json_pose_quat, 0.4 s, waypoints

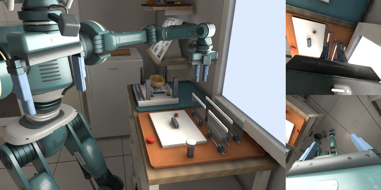R 355 -217 342, 0 0 -100, 0 -100 0, 110. L 464 441 187, 0 0 -100, 78 62 0, 24. Base. Camera 683 -456 501, -46 79 -40, 87 49 -2
{"right": {"position": [0.355, -0.217, 0.342], "rotation": [0.000, 1.000, 0.000, 0.000], "gripper": 0.110}, "left": {"position": [0.464, 0.441, 0.187], "rotation": [0.002, -0.436, -0.900, -0.001], "gripper": 0.024}, "base": [0.000, 0.000, 0.000]}

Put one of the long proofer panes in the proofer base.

{"right": {"position": [0.356, -0.217, 0.342]}, "left": {"position": [0.591, 0.387, 0.166], "rotation": [-0.002, -0.440, -0.898, -0.006]}}
